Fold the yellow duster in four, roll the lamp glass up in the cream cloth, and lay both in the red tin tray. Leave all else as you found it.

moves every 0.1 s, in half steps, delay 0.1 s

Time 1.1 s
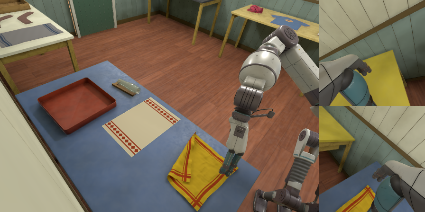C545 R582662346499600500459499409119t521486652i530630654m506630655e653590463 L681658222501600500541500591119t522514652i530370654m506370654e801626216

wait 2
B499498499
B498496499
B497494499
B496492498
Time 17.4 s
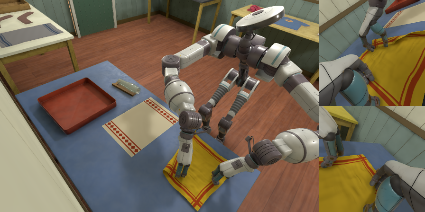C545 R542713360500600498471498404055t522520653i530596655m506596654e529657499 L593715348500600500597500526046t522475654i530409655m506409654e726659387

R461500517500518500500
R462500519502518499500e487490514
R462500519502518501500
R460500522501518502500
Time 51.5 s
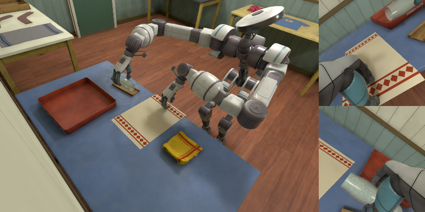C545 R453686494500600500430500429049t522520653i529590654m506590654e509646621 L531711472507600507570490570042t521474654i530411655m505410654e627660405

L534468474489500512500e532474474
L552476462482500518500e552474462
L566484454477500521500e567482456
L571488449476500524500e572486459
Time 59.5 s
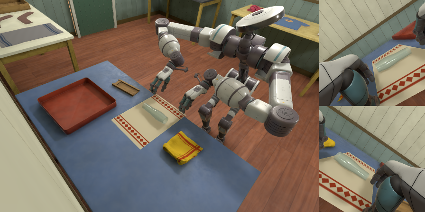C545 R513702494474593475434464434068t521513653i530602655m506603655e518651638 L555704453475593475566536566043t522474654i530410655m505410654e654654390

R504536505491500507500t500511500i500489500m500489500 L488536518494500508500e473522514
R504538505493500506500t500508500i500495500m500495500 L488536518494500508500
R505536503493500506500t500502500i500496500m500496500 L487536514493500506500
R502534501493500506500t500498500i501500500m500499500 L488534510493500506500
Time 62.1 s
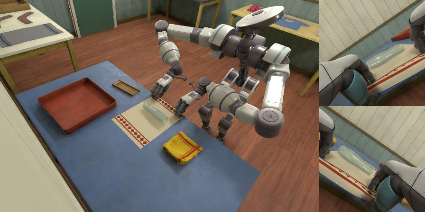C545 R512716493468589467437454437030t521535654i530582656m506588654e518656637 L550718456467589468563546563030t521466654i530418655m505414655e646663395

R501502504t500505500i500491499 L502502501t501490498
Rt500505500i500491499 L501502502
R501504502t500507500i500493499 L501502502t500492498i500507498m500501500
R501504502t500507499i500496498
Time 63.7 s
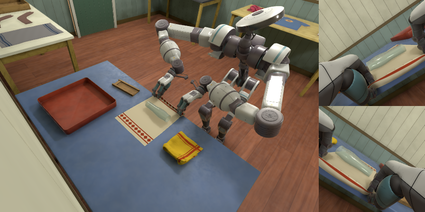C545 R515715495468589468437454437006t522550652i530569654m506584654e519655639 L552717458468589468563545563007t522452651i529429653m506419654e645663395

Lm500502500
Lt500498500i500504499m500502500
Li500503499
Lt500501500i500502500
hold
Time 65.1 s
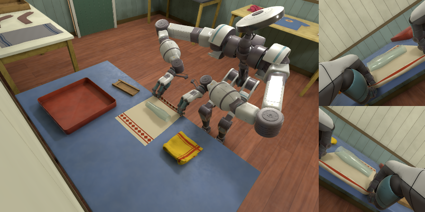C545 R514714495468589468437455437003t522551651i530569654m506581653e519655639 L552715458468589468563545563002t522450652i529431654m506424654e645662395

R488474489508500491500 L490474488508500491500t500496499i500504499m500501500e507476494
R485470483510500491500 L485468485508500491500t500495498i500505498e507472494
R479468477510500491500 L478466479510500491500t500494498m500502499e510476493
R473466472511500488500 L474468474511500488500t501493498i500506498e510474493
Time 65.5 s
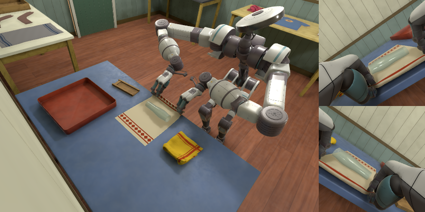C545 R512709493473593473435462434003t522551651i530569654m506581653e517653637 L550710456473592473565538565001t522450652i530432654m506425654e647658394

R473468470511500488500 L472468475511500488500t501492498e507472494
R473470472510500491500 L474468476510500491500i500507498m500501500
R479476479507500494500 L480476481509500493500t501490497i500508497m500502500
R485484485505500495500 L488484487505500496500t501489497i499509497
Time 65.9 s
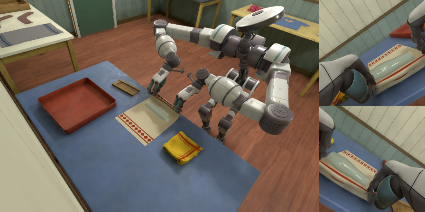C545 R507702487481596481432473432003t522551651i530569654m506581653e513652630 L544703451481596480568527568000t522449652i530431654m506426653e648653392

R494492493 L494492493t501488496i499510497m500502500
Li499511496
Lt501488496m500502500
Li500512496
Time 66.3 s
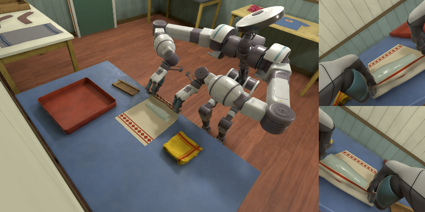C545 R505700485483597483431476431003t521551651i530569654m506581653e512651627 L543701449483597483568524569000t522448652i529431655m506428653e649652392

hold
Lt501487495m500501499
Lm500502499
hold
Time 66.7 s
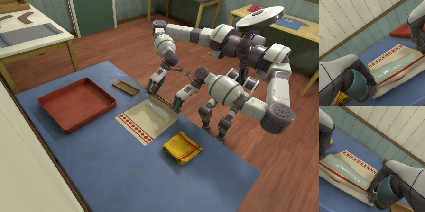C545 R505700485483597483431476431003t521551651i530569654m506581653e512651627 L543701450483597483568525569000t521448652i530432655m506430653e649652392

Li499512495
hold
R495496497 L497496497501500498500
R490490493503500497500 L491488492503500497500
R482478482509500493500 L482476482507500494500
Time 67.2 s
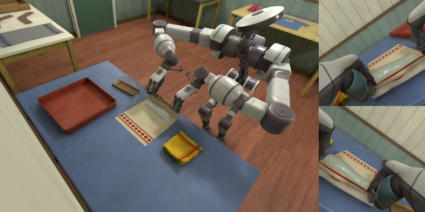C545 R505700485483597483431476431003t521551651i530569654m506581653e512651627 L543701449483597483569524569000t521448652i530431655m506431652e649652392

R471464471511500488500e479480456 L471464473511500488500e498472501
R462458463515500485500 L462458463515500485500e494468502
R457458458516500483500 L457458458518500484500e494474502
R453470453518500482500 L453470453518500482500e487482506
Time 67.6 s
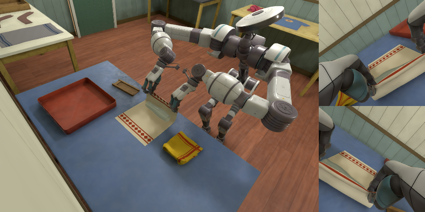C545 R500694481489599489430485430003t521551651i530569654m506581653e508648619 L538695445490599489570515570000t521448652i530431655m506431652e648647392

R450482448518500482500 L450484448518500482500e480490510
R450500448518500482500 L448500448518500482500e478500510
R451512452517500485500 L451512452517500485500e476506511
R454522457515500487500 L456522456515500485500e473512514
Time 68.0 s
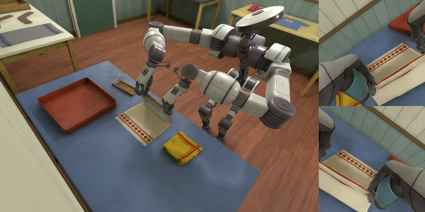C545 R490689470505600504430507429003t521551651i530569654m506581653e503645601 L527691434505600505570493571000t521447652i530431655m506431652e644644394

R462532461513500488500 L462532461513500488500e475516513
R468536468511500488500 L468538468512500490500
R474540474510500491500 L476540474510500491500
R480536481509500493500 L480536481508500491500
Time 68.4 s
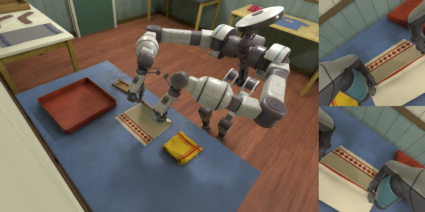C545 R481696462516598515432522431003t521552651i530569654m506581653e501646586 L519697426516597516569478569000t521447652i530431655m506431652e638648397

R488536487509500493500 L485534485507500494500
R491528492505500495500 L491530492505500496500
R495520495503500497500 L495520495501498498500
R496510499 L497510497
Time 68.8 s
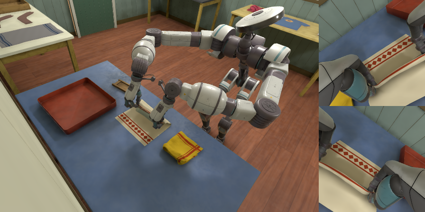C545 R478703458521595521433530432003t521552651i530569654m506581653e500649579 L516704423521595522567470567000t521447652i530431655m506431652e634652399

R500504500t502509497 L499504498500500500500
Rt501508498i499491497
Rt502509497i499490496
Rt502510497i499489496
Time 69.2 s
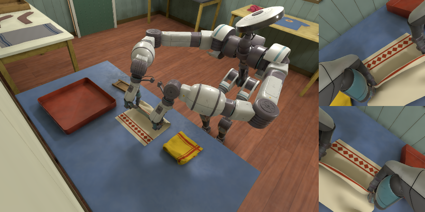C545 R478704458522595522433531432003t521552651i530569654m506581653e500649578 L516706422522595522567469568000t521447652i530431655m506431652e634652400

Rt502511496m500499500
hold
Ri500488496
hold
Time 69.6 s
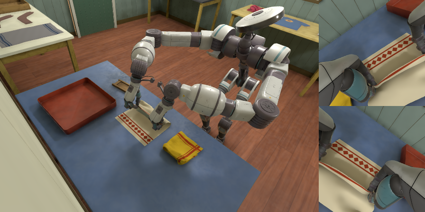C545 R478704458522595522433531432002t521552651i529569655m506580653e500649578 L516706422522595522567469568000t521447652i530431655m506431652e634652400

hold
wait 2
Rt501506498i499493498m500503501 Lt502493498i500508498m500497502
R499500498t500481505i500517504m500520504 Lt500519505i500483504m500476506
Rt500453504i500542503m500533504 Lt501547504i500459503m500457505
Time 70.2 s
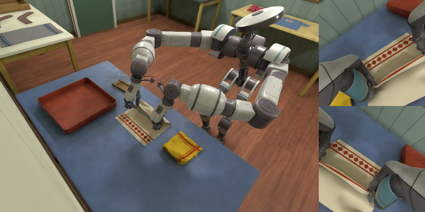C545 R478704458522595522433531432003t521552651i530569655m506581653e500649578 L516706422522595522567469568000t521447652i530431655m506430653e634652400

Rt501442502i500553500m500537502 Lt501557501i499449500m500446499
Rt501457497i500542495m500525499 Lt501546496i499463497
Rt500475495i500523495m500519497 Lt500527495i500475495
hold
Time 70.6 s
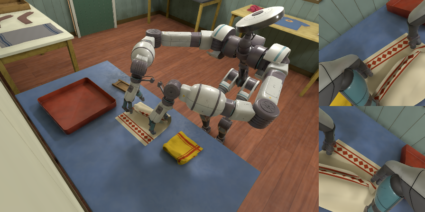C545 R478704458522595522433531432092t522503656i530615658m506617657e500649578 L516706422522595522567469568090t522495656i530388658m505381657e634652400

hold
hold
Rt500499500
hold
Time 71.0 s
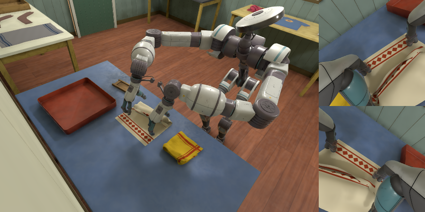C545 R478704458522595522433531432119t521487652i530630654m506630654e500649578 L516706422522595522567469568119t522514652i530370654m505370654e634652400

hold
hold
hold
R498500499 L498500499
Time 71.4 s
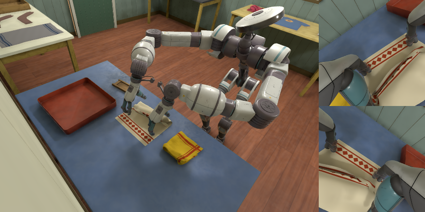C545 R478704458522595522433531432119t521486652i530630654m506631654e500649578 L516706422522595522567469568119t521514652i530370653m505370654e634652400

L497500497
R497502497 L496500495
R495502495 L495500495
R495500495 L495500495
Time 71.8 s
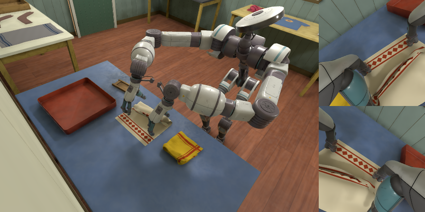C545 R477704458522595522433531432119t521486652i530630654m506631654e500650577 L515706422522595522567469568119t522514652i530370653m505370654e634652400

R495500495 L495500495
R496500495 L496500495
R496500495 L497500497
R495496495 L495498497
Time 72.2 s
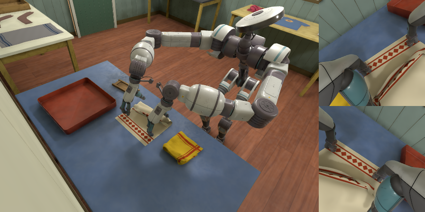C545 R476704456522595522433531432119t521486652i530630654m506631654e500650576 L514706421522595522567469568119t522514652i530370653m505370654e633652400

R495490495497500503500e500490500 L495490495497500503500
R495480495495500505500 L495478495493500506500
R495466495492500509500 L495464495492500509500
R493460498490500509500 L498458499491500511500e512472490
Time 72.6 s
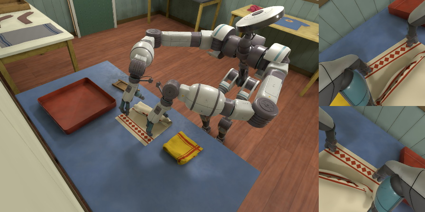C545 R475702455520596520433528432119t521486652i530630654m506631654e500648576 L513703419520596520568472568119t522514652i530370653m505370654e633651400

R489458505489500512500 L502454499487500512500e514470490
R481462520487500512500 L512458511483500515500e527478484
R468466542485500513500 L526460526481500520500
R458476564485500513500e508498585 L537468543479500522500
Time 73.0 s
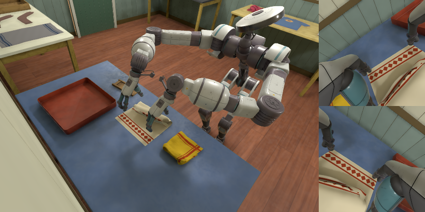C545 R472694456512599512431517430119t521486652i530630654m506631654e500646582 L513694420510599510570486570119t522514652i530370653m505370654e636646398

R448478579485500515500e513496598 L539474557480500524500
R445482584485500515500e520502598 L535488573483498528500
R448484579485500515500e522502593 L527502588486496531500
R456488566487500512500 L521512596488496532500
